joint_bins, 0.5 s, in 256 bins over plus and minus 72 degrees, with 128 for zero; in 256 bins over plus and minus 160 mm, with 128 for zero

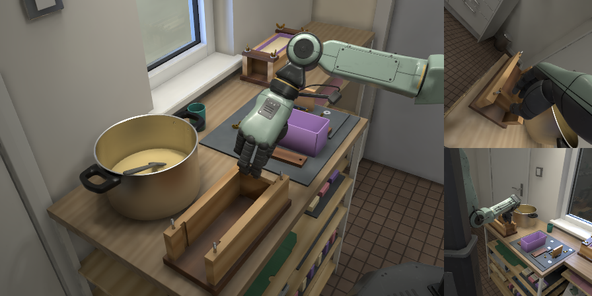R joints 35 4 93 35 -77 -81, 535 -173 125, 16 -14 -98, 76 64 3, 23, tips 19 35 148, 31 77 150, 8 77 150, -14 48 80. Torso joints 802. Base. Camera 757 498 703, -17 -78 -60, -97 24 -4

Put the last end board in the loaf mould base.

151 128 129 133 116 107 52 128 128 128 128 128 128 128 128 128 128 128 128 128 128 128 128
